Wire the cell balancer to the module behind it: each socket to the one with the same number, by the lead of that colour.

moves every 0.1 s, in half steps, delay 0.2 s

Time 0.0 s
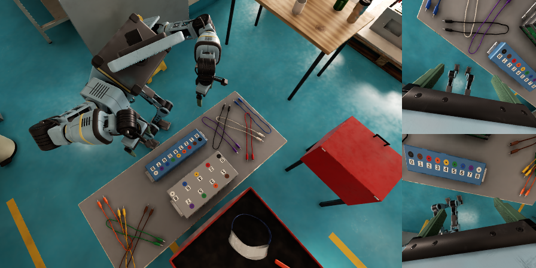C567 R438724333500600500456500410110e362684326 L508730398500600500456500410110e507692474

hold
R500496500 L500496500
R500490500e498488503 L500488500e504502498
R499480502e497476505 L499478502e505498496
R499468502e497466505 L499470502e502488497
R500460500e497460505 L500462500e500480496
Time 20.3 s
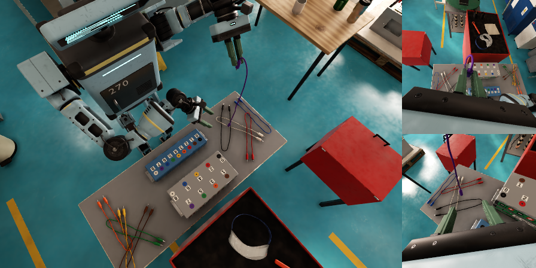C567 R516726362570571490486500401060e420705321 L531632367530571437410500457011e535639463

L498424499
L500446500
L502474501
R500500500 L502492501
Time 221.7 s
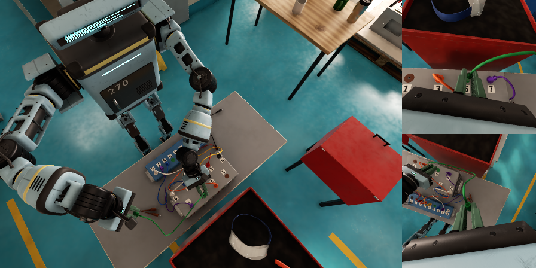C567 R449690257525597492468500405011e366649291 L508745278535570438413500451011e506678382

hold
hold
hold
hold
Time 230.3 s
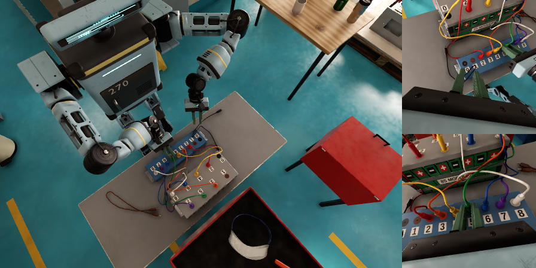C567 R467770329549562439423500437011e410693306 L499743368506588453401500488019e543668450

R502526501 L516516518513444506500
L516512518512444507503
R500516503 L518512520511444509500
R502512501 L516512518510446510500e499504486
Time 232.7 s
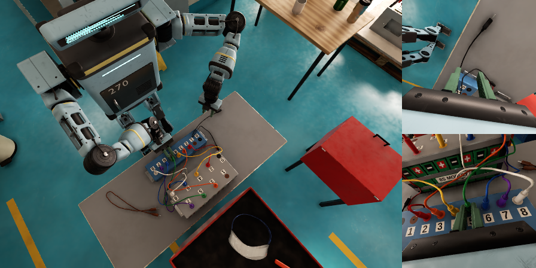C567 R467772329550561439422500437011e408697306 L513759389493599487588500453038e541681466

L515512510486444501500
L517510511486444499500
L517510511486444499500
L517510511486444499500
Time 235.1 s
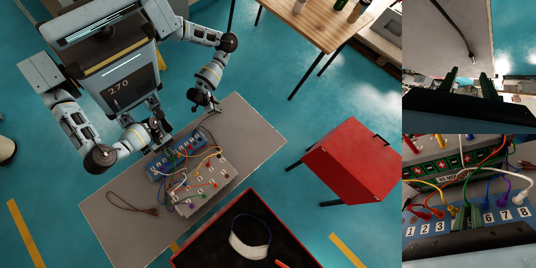C567 R467772329550561439422500437011e407697306 L532774407565576510485500599050e535705462

R500504503 L503516500500502500482
R500500503 L506532499
L506536502
L503534503
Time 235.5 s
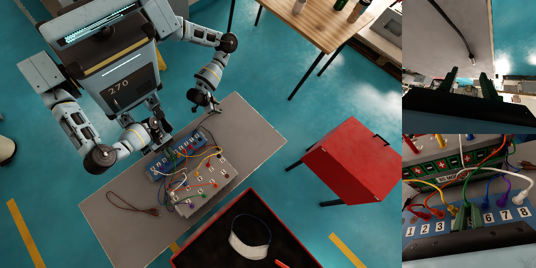C567 R467772329550562439422500437011e407697306 L532776407565575510485500599050e535706462

L502530501
L500524500
L500522503
R500500503500500500510 L499520502500500500468
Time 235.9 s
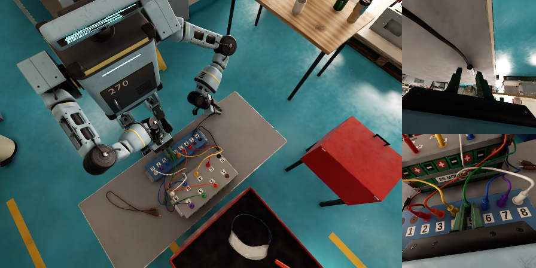C567 R467772328549562439423500437011e407697306 L533783407565575510485500599032e534708461

R500500503500500500508 L500520503
hold
hold
R501498498 L503516503e504498495
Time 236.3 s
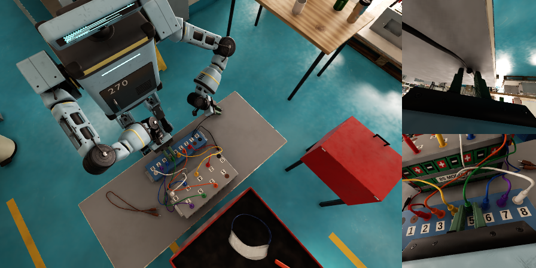C567 R467772329550562439423500437019e407697306 L533785407566574510485500599018e533710460

R497484503 L502500501
R494472511 L502474501
R496460517500498500500e503476497 L502438501
R498458522500496500503e507472498 L500412500
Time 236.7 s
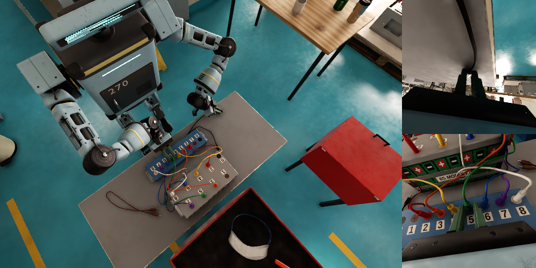C567 R467771329549563439423500437019e407697305 L532785407566575510485500599012e534709460

R504456524500492500500e508472499 L498396499502502501500
R510458526502490501505e511474499 L500392497500506503500
R531456528502486501500e516468503 L500402490499520507500
R550462531502480504505e519466508 L499422486501536511500
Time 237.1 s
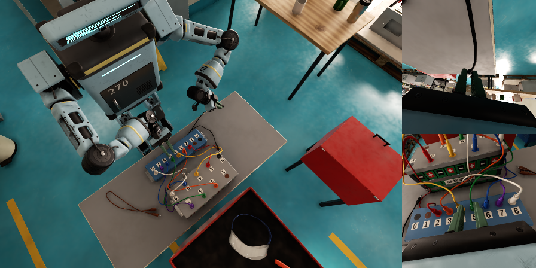C567 R466762334551563441425500434022e408692305 L532767407565576509486500599011e537701464

R559462533502478504500e521462509 L498438480502546517500
R559464533503478503505e521464509 L497454479503552518500
R560466531503476503500e519466508 L497458479503554518500
R560464531502476504505e518466510 L495458481506554518500
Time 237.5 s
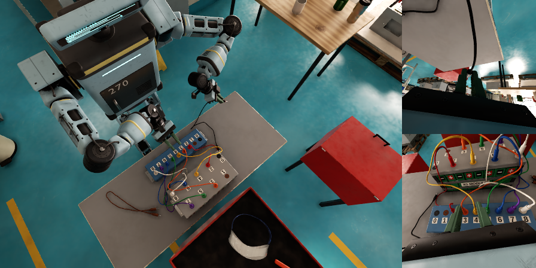C567 R474754339557564448433499426032e412684306 L532750405560580497505500600011e538689473

R559462533502476504500e517466511 L494458482507554516500
R559462533503476503505e515466513 L494458482509554518500
R559464533503476503500e517468514 L493460484510554516500
R559462533502476504505e516470516 L493458484511554515500
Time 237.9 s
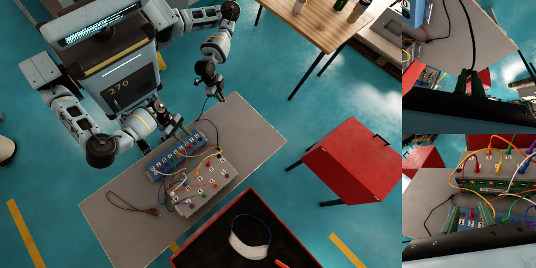C567 R487746346563566460447499415042e417677309 L531741400544587479544499590011e536680484

R559462533502476504500e517470517 L494458485514554511500
R555462530502478504503e516470518 L495458488515552510500
R551468529502478504500e516476518 L493458489517554511500
R545470524502482501503e513480516 L495456488518554510500
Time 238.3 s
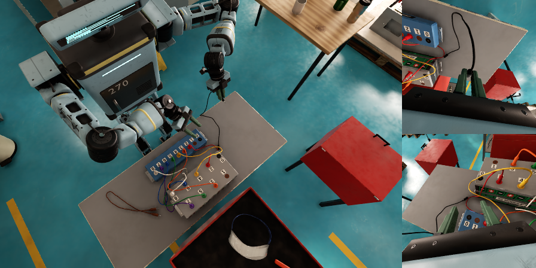C567 R502736354568569475465500406052e420670312 L530730396522594472579500561011e535676487

R537476521502484501500 L495458488518554507500
R530480517500486503500 L496458489517554504500
R523484513499490502500 L498456490519554502500
R518488510500494500500 L498456490520554501500
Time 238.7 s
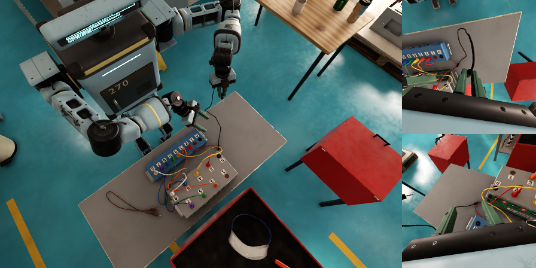C567 R512729360570570485479500402058e424665316 L528721394505598479597500525011e537674482

R511494506502496501500 L498456490518554500500
L499458492518554497500
L502456491518554494500
R500500500 L503454490516554493500e508476450
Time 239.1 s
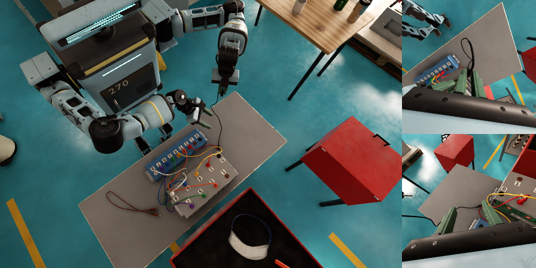C567 R516727362570571489485500401058e425664318 L528712392499600491599500489011e540671471

L502456488516552493500e504464454
L502456488516552490500e499450460
L505454488515554489500e494440469
L505456488513554487500e491434477
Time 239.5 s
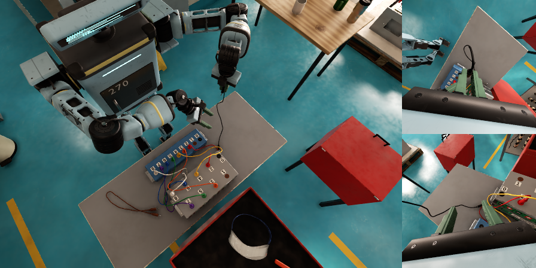C567 R516727362569571490485500401058e425664318 L529702390502600503587500450011e542666460

L505456488511552486500e487432481
L506454487510554485500e483432486
L506452484507554485500e479432493
L506454484506554484500e476434498
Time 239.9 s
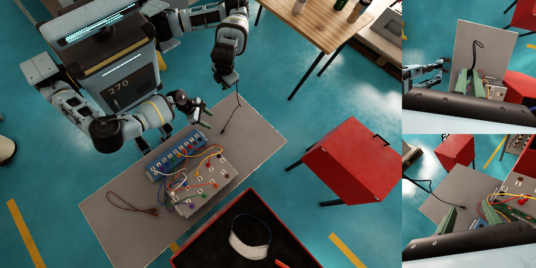C567 R516727362569571490485500401058e425664318 L529691387516598511557500418011e540652455

L506452484504554483500e477446502
L506452484502552481500e483464504
L505456481502552481500
L507454479500554482500
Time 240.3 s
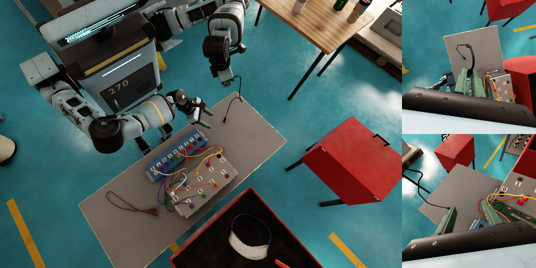C567 R516727362570571489485500401058e425663318 L531682384530595507524500403011e535638454

L504452480497554482500
L502452481496554483500
L501452480494554482500
L501454477493552484500e499502530
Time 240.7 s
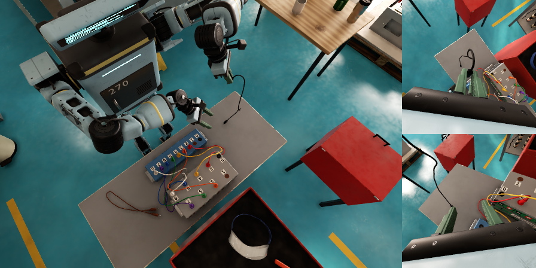C567 R516727362570571489485500401058e425663318 L532670379544589490478500402011e534636456

L501454477491552485500e500508531
L501452477489554485500e503516528
L499452479487554487500e506524531
L497450479486552489500
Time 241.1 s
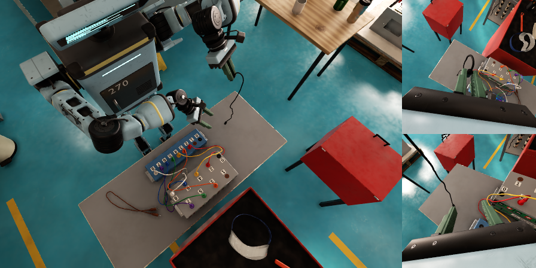C567 R516726362570571489485500401058e425663318 L532660375546582467442500419011e534636462

L495428481485548490500
L496422483488540493500
L498446490494524495500
L498480496
